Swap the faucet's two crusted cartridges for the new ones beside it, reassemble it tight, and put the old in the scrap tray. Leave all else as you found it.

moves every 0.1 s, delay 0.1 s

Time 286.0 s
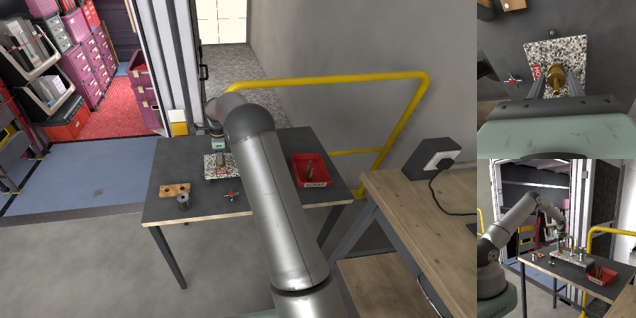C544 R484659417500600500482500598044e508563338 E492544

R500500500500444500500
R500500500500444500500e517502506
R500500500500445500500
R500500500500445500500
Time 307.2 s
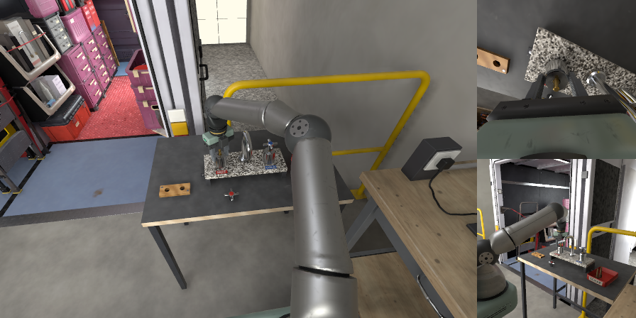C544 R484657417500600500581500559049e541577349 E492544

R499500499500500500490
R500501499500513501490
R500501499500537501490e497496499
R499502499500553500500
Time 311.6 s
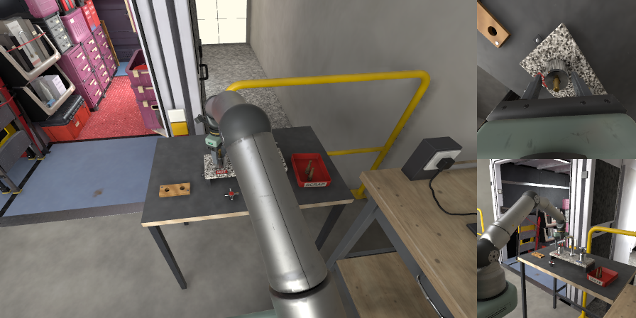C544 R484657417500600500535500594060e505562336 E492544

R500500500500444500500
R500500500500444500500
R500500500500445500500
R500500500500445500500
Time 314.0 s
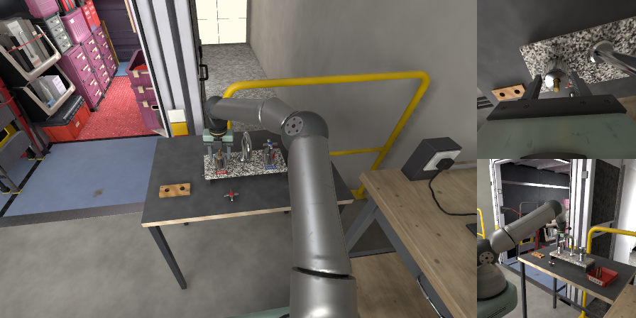C544 R484658417500600500600500509060e538574348 E492544

R500501500500460500500
R500500500500475500460
R500500500500488500460
R500501500500497500460
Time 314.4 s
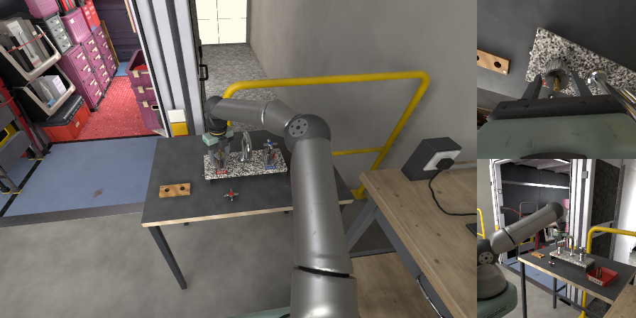C544 R484658417500600500581500559050e541577349 E492544

R499501500500500500490
R499501500500504500490
R499501500500525500490e498499499
R499502500500546500500
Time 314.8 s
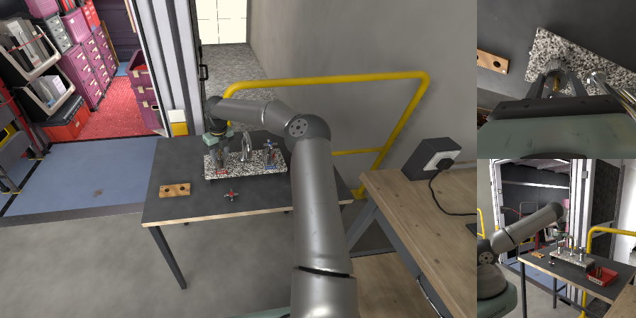C544 R484658417500600500585500553050e541577349 E492544

R499502499500555500500
R499502499500557500500
R499502499500557500500
R499502499500557501500
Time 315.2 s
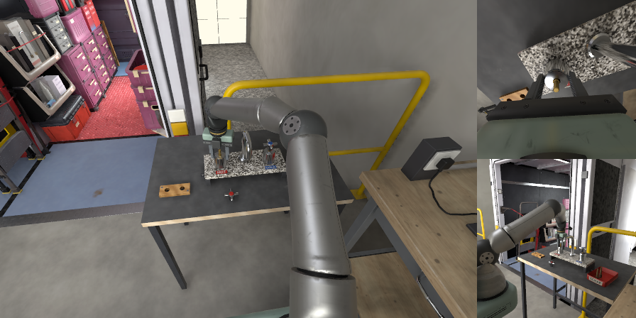C544 R484657417500600500596500474050e537573348 E492544

R499502499500558501500e492494497
R499502500500558501500
R499502500500557501500
R499502500500557501500
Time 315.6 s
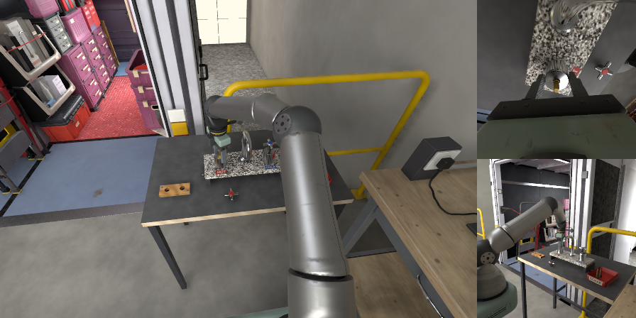C544 R484657417500600500542500409050e533570346 E492544

R499502500500557500500
R499502500500558500500
R499502500500557500500
R499502500500557500500
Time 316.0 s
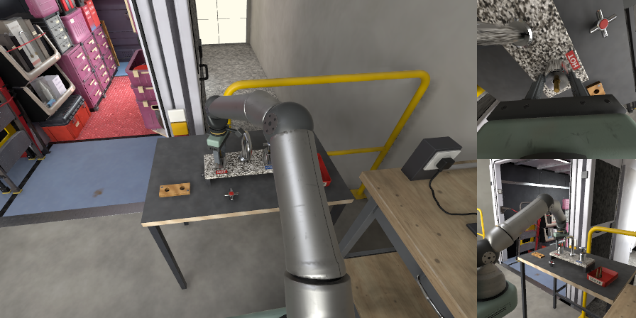C544 R484657417500600500457500409050e527566344 E492544

R499502500500558500500
R499502500500558500500e489497497
R499502501500557500500
R499502501500557500500
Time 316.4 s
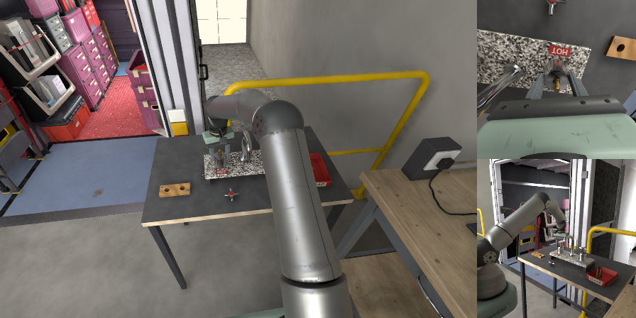C544 R484657416500600500403500474050e522564342 E492544

R499502501500557500500
R499502501500558500500
R500502501500558500500
R500502501500557500500
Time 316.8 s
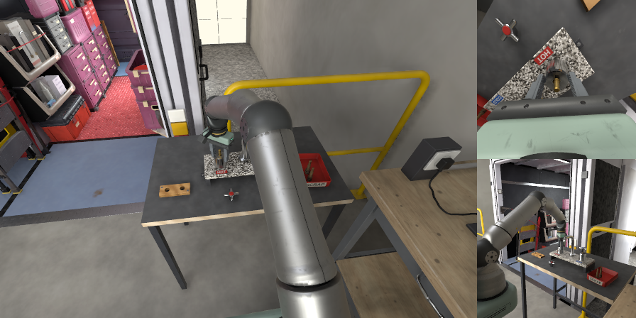C544 R484658417500600500418500557050e516563340 E492544

R500502501501557500500
R500502500500558500500
R500502500500558500500
R500502500500557500500
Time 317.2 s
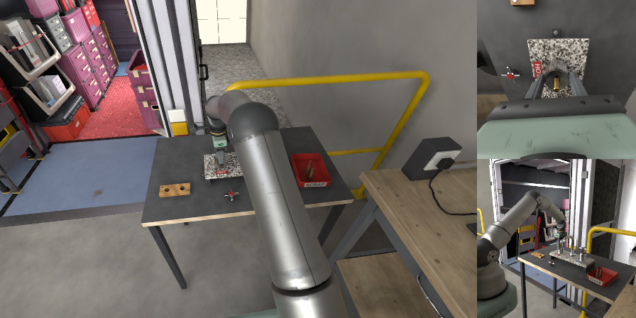C544 R484658417500600500491500600050e509562338 E492544

R500502500500557500500e488501496
R500502500500557500500
R500502500500551500490
R500501500500544500490
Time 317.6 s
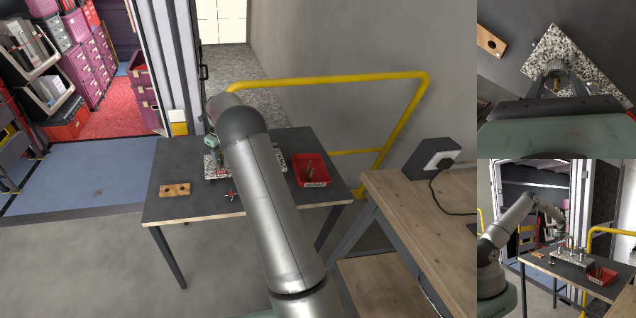C544 R484658417500600500567500574050e503563336 E492544

R500501500500537500490
R500501500500530500500
R500501500500517500500
hold
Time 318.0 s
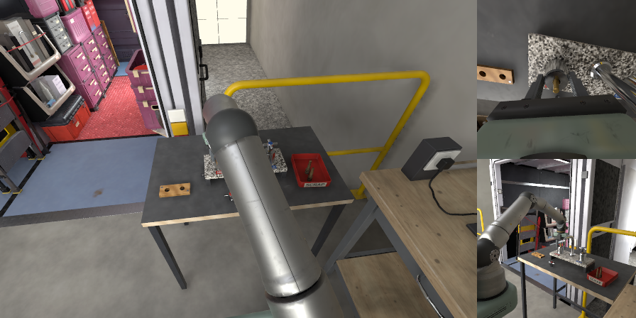C544 R484658417500600500593500535051e499564335 E492544

hold
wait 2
R500501499500503500516
hold
R500500500
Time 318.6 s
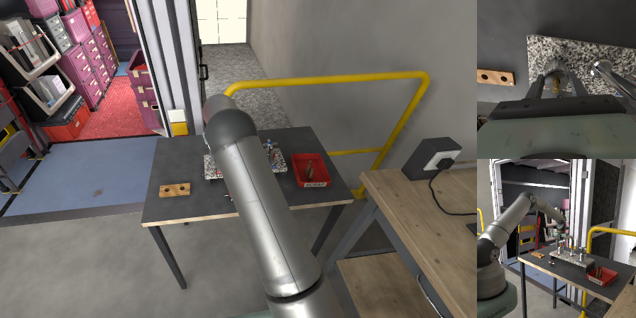C544 R484658417500600500594500533062e499564334 E492544

hold
R500492500500496500500
R500479500500488500500
R501466499500477500500
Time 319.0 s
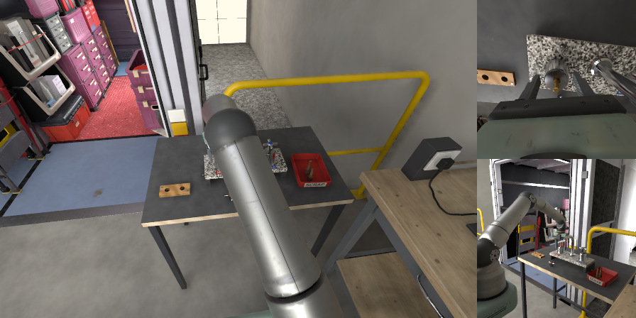C544 R484657416500600500594500534066e499563334 E492544

R501457498500465500500
R504460488500459500500
R510472472500457499500
R515489458500457499496
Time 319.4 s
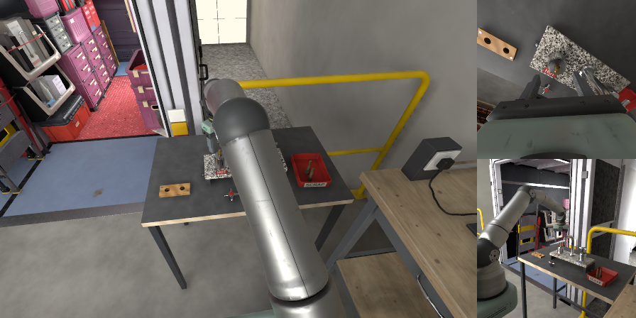C544 R485641414499600500567500574066e504554329 E492544

R518507449500457500500
R518524450499456500500
R515540458499456500500
R510552470499457500500
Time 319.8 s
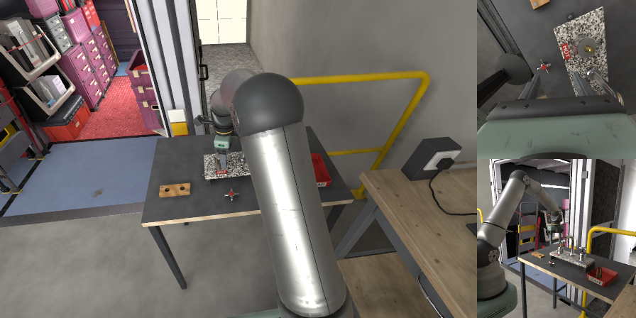C544 R492642394500600501506499600066e513539317 E492544

R507556481500457500500
R504550490500457500500
R501537496500457499500
R500522499500467500500
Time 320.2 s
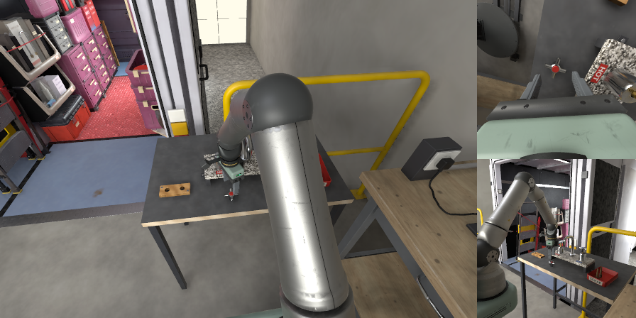C544 R496665384500600500443500582062e517543323 E492544

R500509499500485500500
hold
R500499500500500500500
hold
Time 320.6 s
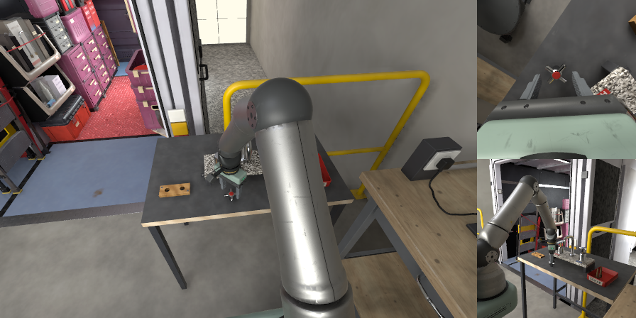C544 R496671383500600500421500561062e518546326 E492544

hold
hold
hold
R500509500
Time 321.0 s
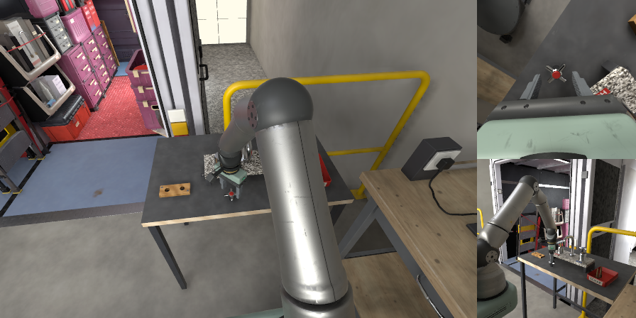C544 R496671384500600500421500561062e518546326 E492544

R501518500
R501520500
R501517500
R500510500
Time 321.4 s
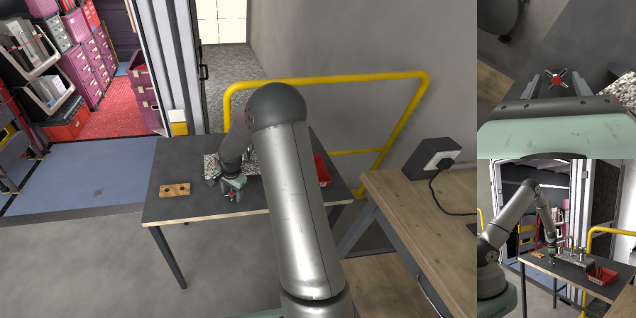C544 R496678384500600500421500561062e517549329 E492544

hold
hold
R500499500500500500460
R500500500500500500460
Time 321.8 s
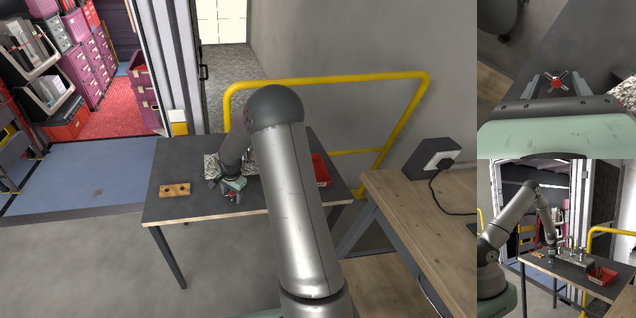C544 R496680384500600500421500561062e517551331 E492544

R500500500500500500460
R500500500500500500490
R500498500500500500490
R500486501500500500490
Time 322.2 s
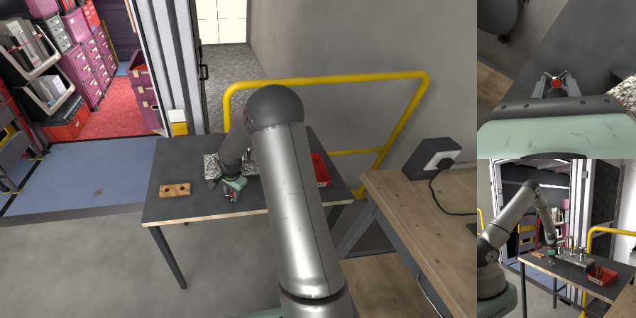C544 R496680384500600500421500561034e517551330 E492544

R500471501
R500454502
R498443505
R496439511
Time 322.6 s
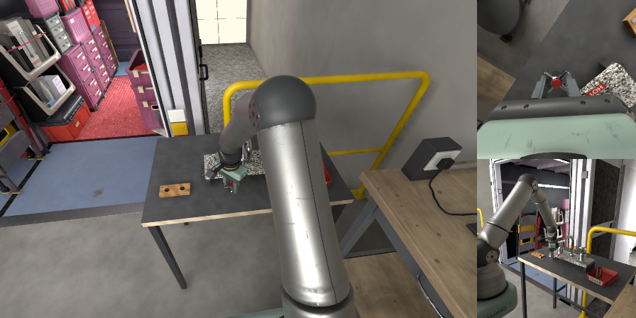C544 R496664384500600500421500561034e519544325 E492544

R493442519
R489454530
R485469540e497515517
R482489549e493529531
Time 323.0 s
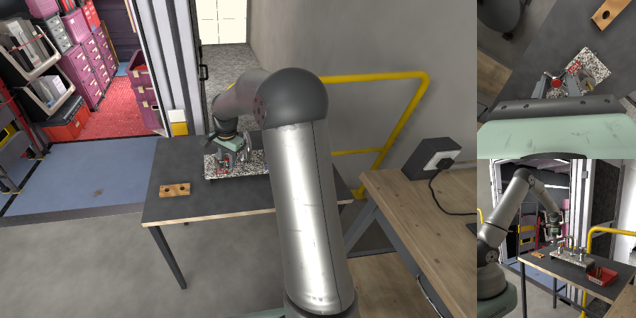C544 R492641395500600500421500561034e520539319 E492544

R482504551
R484509541
R489507528
R495504514
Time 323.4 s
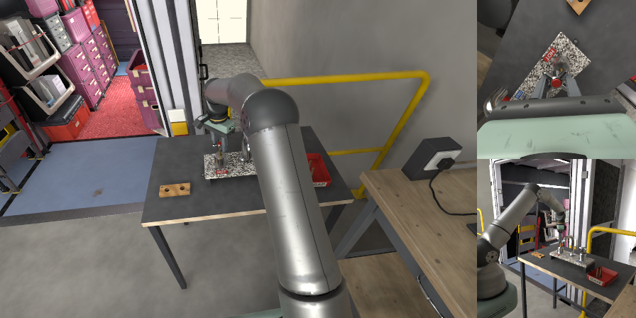C544 R485641414500600499421500561034e516553333 E492544

hold
R500500500
hold
R500502500
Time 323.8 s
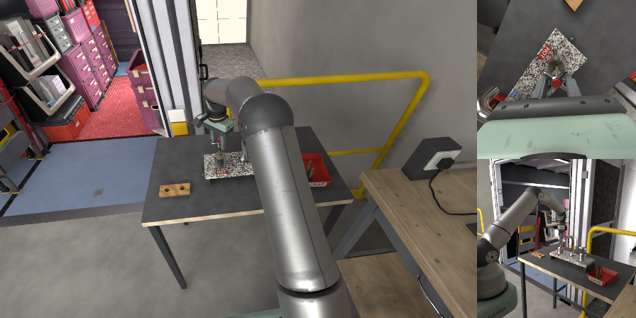C544 R484642417500600500421500561034e515557335 E492544

R500509500
R500517500
R500518500
R500513500
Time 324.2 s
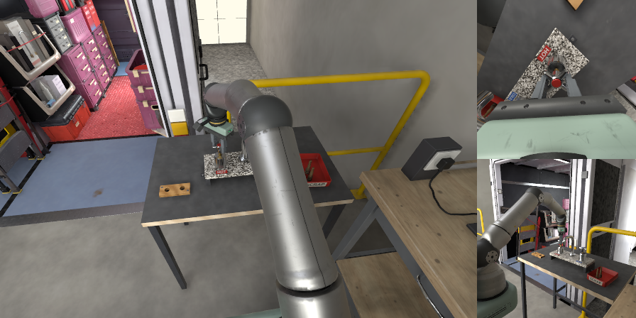C544 R484647416500600500421500561034e514558336 E492544

R500507500
hold
hold
R500502500500500500516
hold
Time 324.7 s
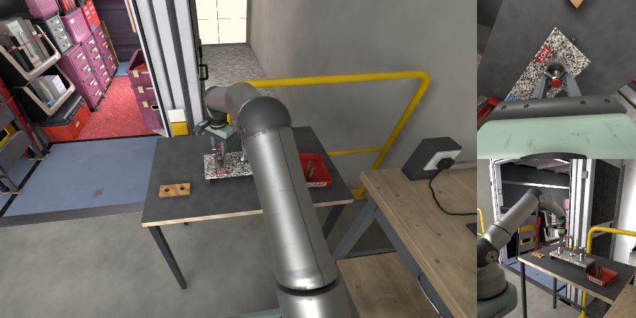C544 R484649417500600500421500561034e514559337 E492544

hold
hold
R500493500
R500481500
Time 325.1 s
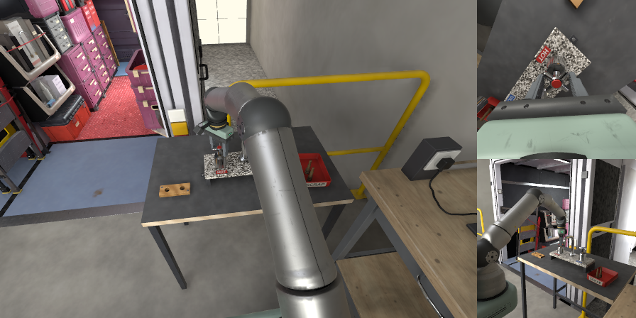C544 R484650417500600500421500561050e514559337 E492544

R500467498500496500512
R501454493500489500500
R502449484500483500500
R504451472500480500500
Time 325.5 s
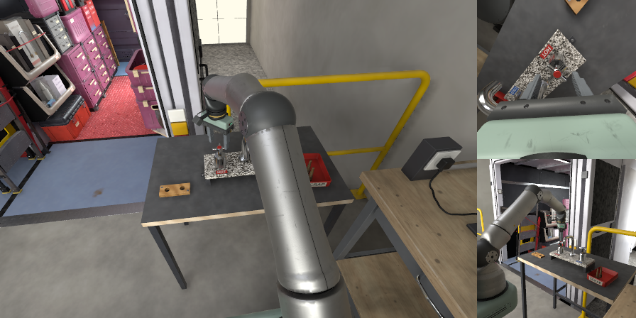C544 R484636415500600500416500555062e516554333 E492544

R505457462500479500500
R506463455500479500500
R507470451499480499500
R507475451499480499500
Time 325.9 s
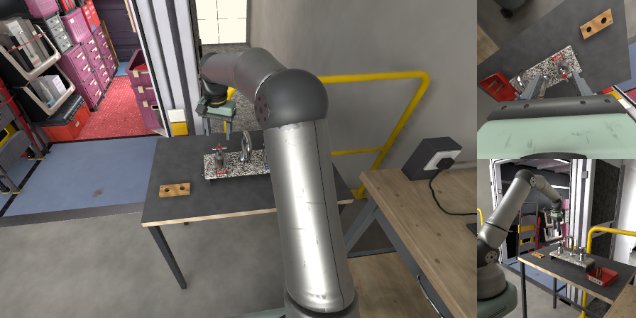C544 R486616399499600501403499526062e521538318 E492544

R505480458499479500500
R504486469499479500500
R503492482499484500500
R501497493
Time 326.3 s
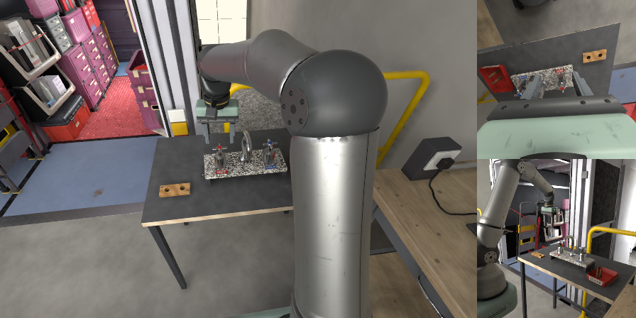C544 R489607381500600500400500494062e526528301 E492544

hold
R499501501500500500500
hold
R500500500
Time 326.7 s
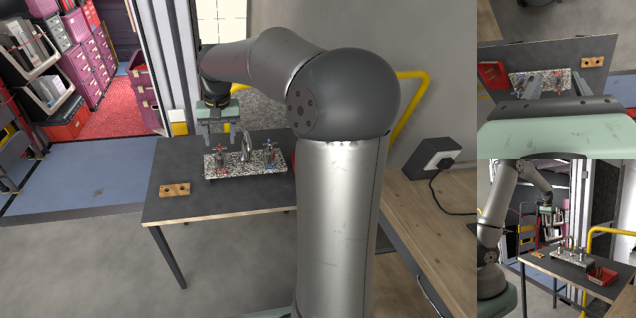C544 R489606379500600500401500488062e527527300 E492544

hold
hold
hold
hold
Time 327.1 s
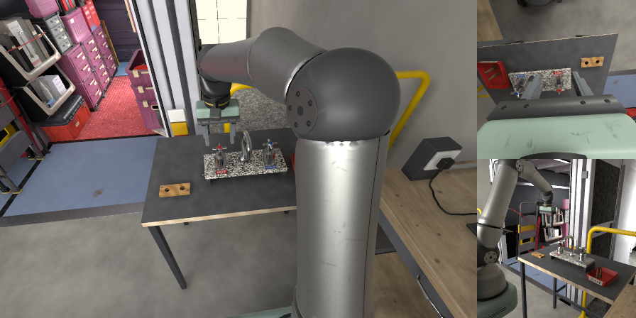C544 R489606379500600500401500488062e527527300 E492544

hold
hold
